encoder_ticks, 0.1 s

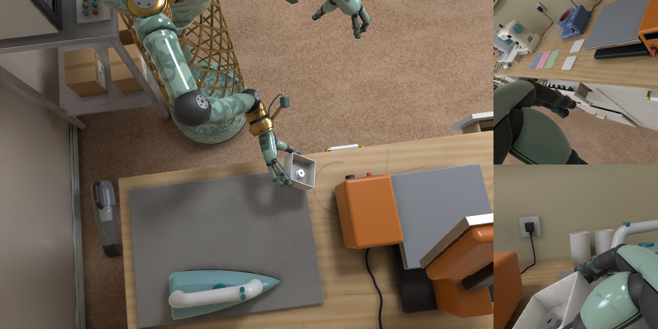R joints 90 47 41 106 4 92 14, 481 -333 964, 85 -10 -52, 8 -95 31, 77, tips 12 -6 105, 18 86 105, 3 81 106. L joints 141 -7 57 74 -64 -62 70, 445 -50 1164, 0 0 -100, -100 0 0, 81, tips 13 10 103, 18 -89 104, 3 -89 105. Torso joints 755. Camera 447 -537 1889, -8 18 -98, 92 40 0
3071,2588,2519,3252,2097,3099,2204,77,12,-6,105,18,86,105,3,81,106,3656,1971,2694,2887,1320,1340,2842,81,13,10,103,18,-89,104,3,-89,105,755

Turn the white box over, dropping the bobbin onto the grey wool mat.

3136,2631,2461,3263,2096,3084,2104,62,12,5,107,17,82,106,4,75,105,3655,1973,2694,2887,1320,1340,2841,81,13,10,103,18,-89,104,3,-89,105,755
